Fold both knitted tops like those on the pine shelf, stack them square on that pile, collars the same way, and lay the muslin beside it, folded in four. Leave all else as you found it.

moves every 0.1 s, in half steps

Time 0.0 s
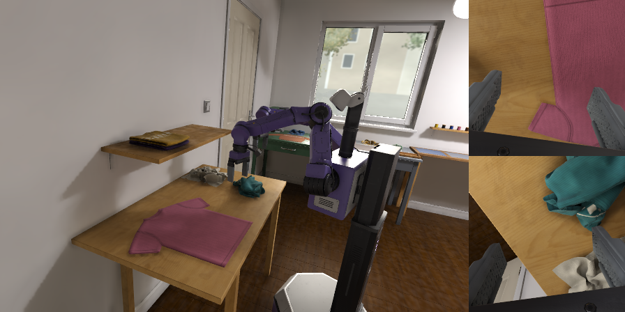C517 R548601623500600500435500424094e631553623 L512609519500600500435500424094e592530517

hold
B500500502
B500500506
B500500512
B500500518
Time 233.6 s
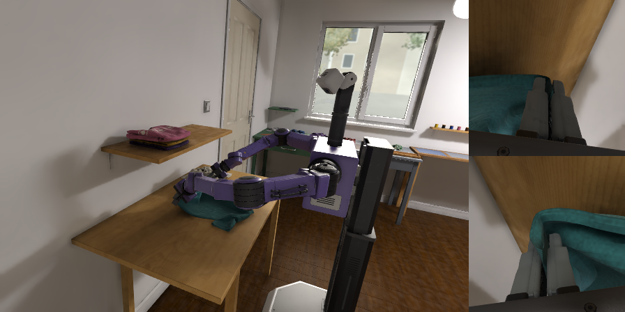C517 R467644577425566491566571474008e579578619 L440642522452566557435429528007e516582425

R437550527505504506500 L428556527504500507500
R441544525504504504500 L435550526
R452530520 L445536521
R462520514 L459522516
R472510512501502502500 L470512511
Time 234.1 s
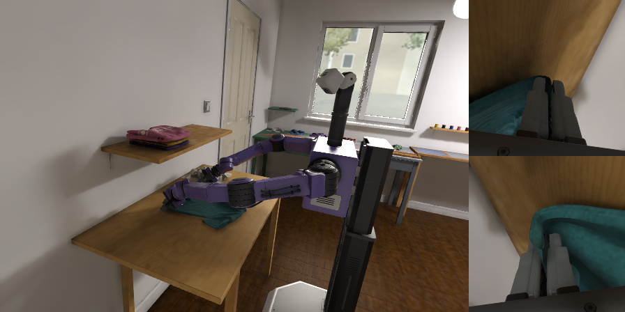C517 R455652582424565494564573474008e572586611 L427651527451565558437428527007e512589439

R480508510 L479508508
R487504506
L495502503
R498498501501500502500
hold
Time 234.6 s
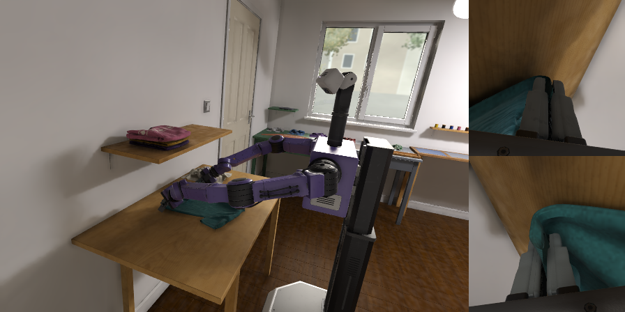C517 R453653583423564495563573474008e570587608 L425652528450564558437427527007e512591443

hold
hold
L500498500501500502500
hold
R500500500500500500504 L500500500500500500503
hold
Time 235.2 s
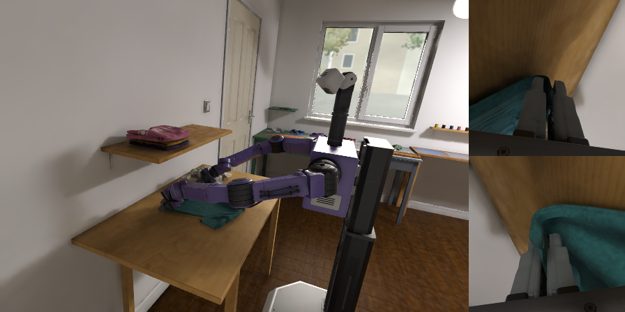C517 R453653583423564495563573474008e571587608 L425652528450564558437427526010e512591442

R498500501500500500511 L498502501500500500510
hold
R492500506 L490500503
R483500515 L480500505
R470500529 L466500508
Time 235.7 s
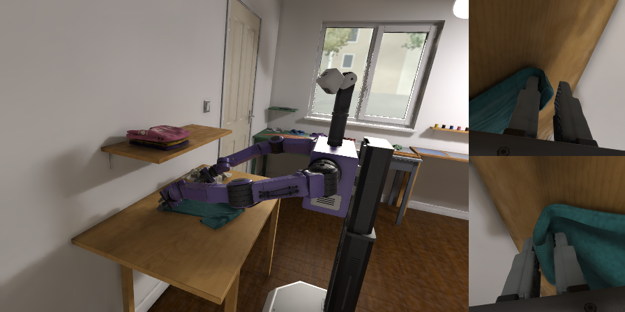C517 R451653585423564495563573474019e570588607 L422652528450564558437427526020e512592445

R459500543 L453502510
R454500547 L449500510
R461500547 L453502508
R472494538500500500505 L464492504498498501505
R486478530 L476476501
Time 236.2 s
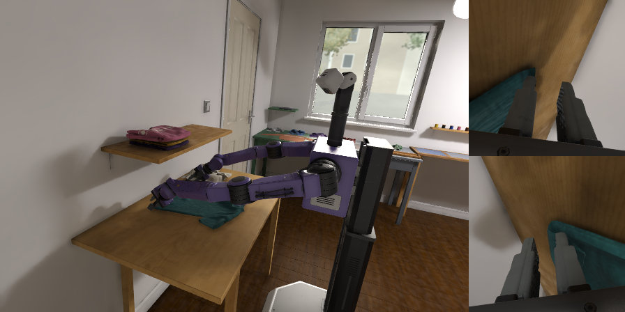C517 R443652595424564495563573474025e566593598 L413652530450564558437427527025e513597460

R495456521500500500509 L485454496498498501505
R499438516 L491436496501500502500
R506430513502502495504 L500430491496498497503
R518434509504506487500 L509432487489494492500e490454467
R537440502505510479503 L526438476483490488503
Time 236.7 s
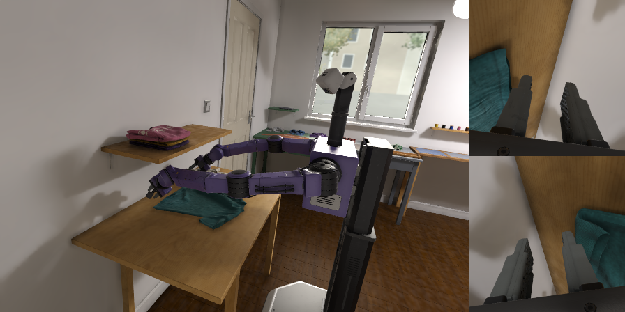C517 R444639598427568497566570473037e566586602 L412638528450568554434430528037e511589457

R556444496504512476500 L545442464479488486500
R577446488503512474503 L565446452479488484504
R592446483504512473500 L581448442479488484500
R502496499500500500500 L504498500500500500500
hold
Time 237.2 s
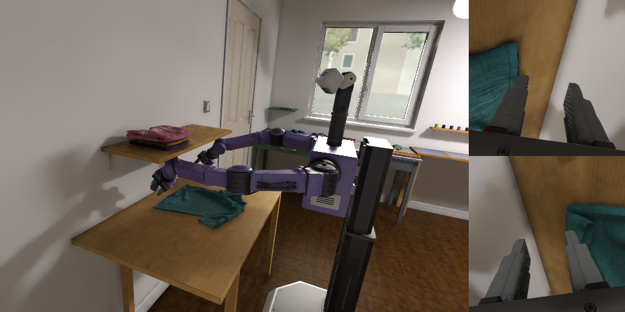C517 R450634597433574501571564471040e569576607 L416633525452574547430435530040e510582449

hold
L504498498
hold
R502498499 L504500498
R509516496503506496500 L511520495493494499500
R518538491507510492495 L520540490487490496500
R533544481506510490500 L535540485487490496500
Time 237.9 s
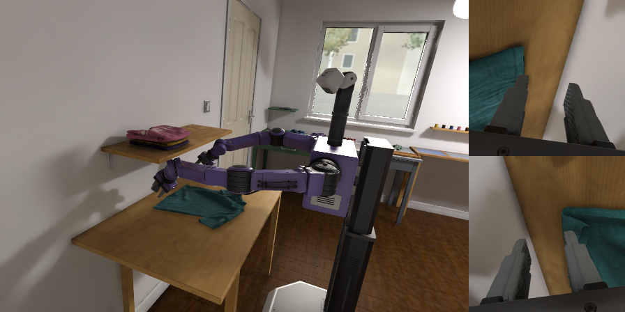C517 R452637597435576504571563470034e569576606 L418636524451576543429437530040e510581449

R544530476504506494495 L546526475
R560512463 L564510462e511480419
R570502452 L575502453e519480408
R555500462 L561500465e518490428
R528500479 L531500482e510492466
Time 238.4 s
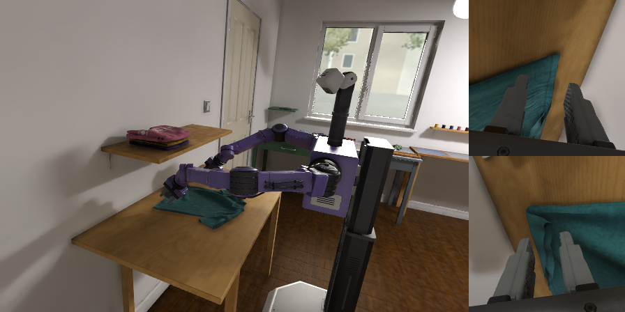C517 R464641589437577507572562469029e573570612 L431640516450577539427438530040e513577434

Le503498492
hold
hold
hold
hold
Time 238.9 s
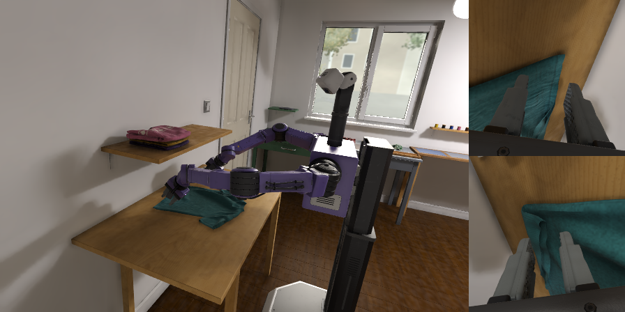C517 R465641588437577507572562469029e574570612 L432640515451578539427439530040e513577433

R530496496500502496504 L532498497496498496500
R558494491501502488507 L564496495492496493500
R580490487502504486500 L592494492488496490500
R586488484501504484504 L597492489487494491500e514480466
R584490485503506483500 L597496489486494489500
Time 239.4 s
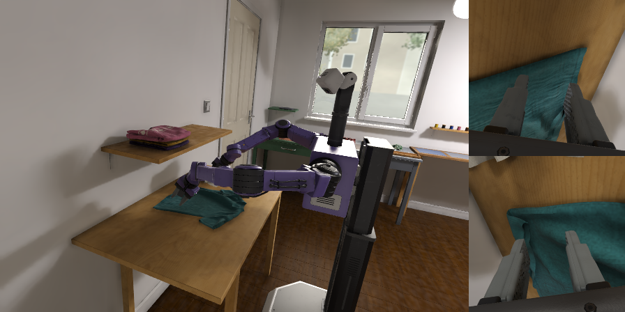C517 R477639586443582509576557468040e578564616 L446639514454582533424444532040e515573427

R582494486502504481500 L594496491487496487500
R582494486499504476500 L596496490486496480500
R584494485495502471500 L600496490483498475500
R584492485493502468500 L600496490481498471500e504480498
R584494485492502466500 L600496490481500471500
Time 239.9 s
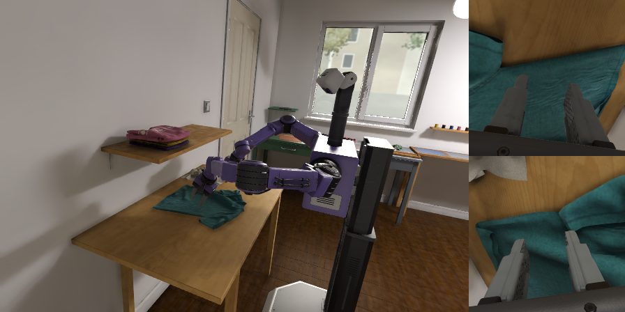C517 R496638583459591509584541465040e585558620 L468638512465591522416460535040e517568424

R583494483491502464500 L599496488481500471500
R583494483491502464500 L601494487482498469500
R583494483492500466500 L603494487482498469500e500482509
R583494483492500466500 L606494487482498469500
R583496483492502466500 L606494487480500470500
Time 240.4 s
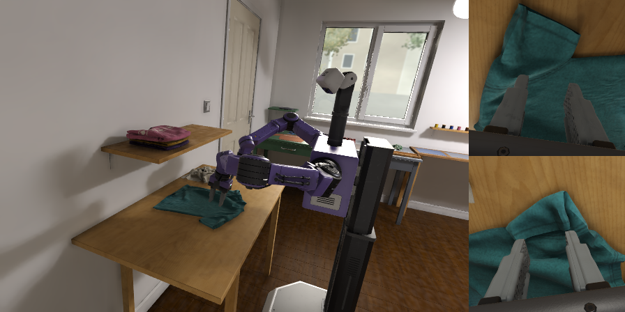C517 R515636579484599503591516462040e589554622 L491637509487599508409485538040e518563425

R577496484493502468500 L599494488481500471500
R553498489496500478500 L570496492487500479500
R526498494498500487500
hold
hold
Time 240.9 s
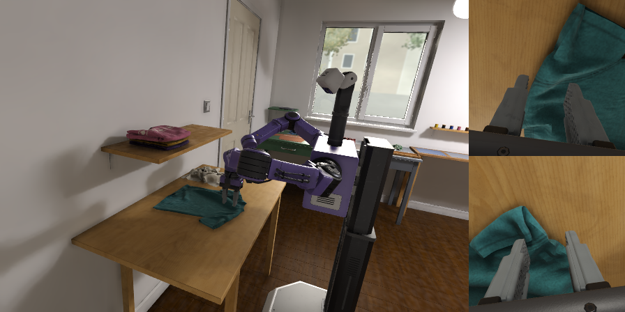C517 R525636577499600500592501461040e590553623 L505636507500600500408500539040e518560427

hold
hold
hold
L501500502
L501500502
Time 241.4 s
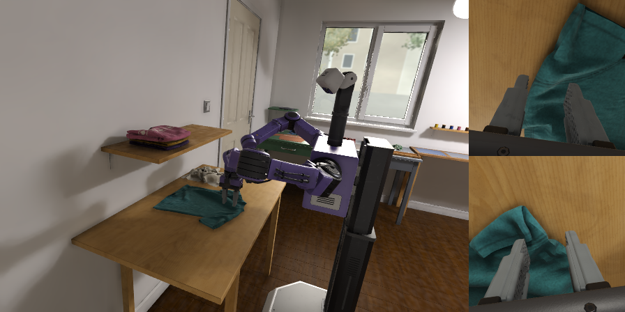C517 R525636577499600500592501461040e590553623 L505636507500600500408500539040e518560427

hold
hold
R489514483500486500497 L504514513500506500497
R477530467500470500500 L507528528500512500495e485518528
R469542455500460500500 L509540536500516500500
R470542457500460500495 L508542534500518500497
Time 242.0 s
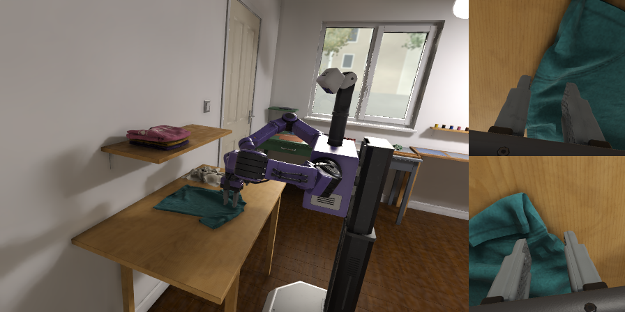C517 R522640572500600500597500475037e585555619 L506640511500600500410500544035e516562431

R475540463498460501500 L507540528500518500500
R482538469498460501500 L507538523501518502500
R487540479499458503500 L506540517501518502500
R489540487501460502500 L504542512500516500500
R495544494500474500500 L503544505500510500500
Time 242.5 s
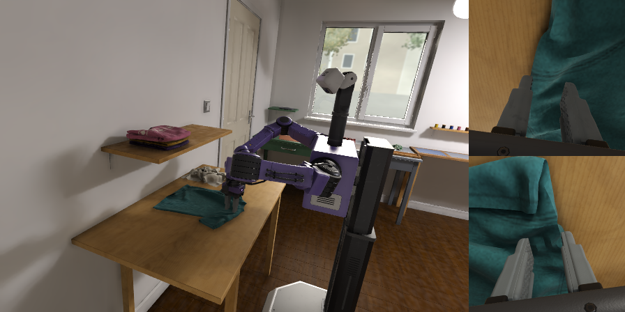C517 R518649566500600499600500504032e578561614 L507649516500600500417500555032e513567438

R496546497500488500497 L501546502500506500497e494528510
R502542499 L500542500
R502534499 L500534500
R500520500 L500520500
hold
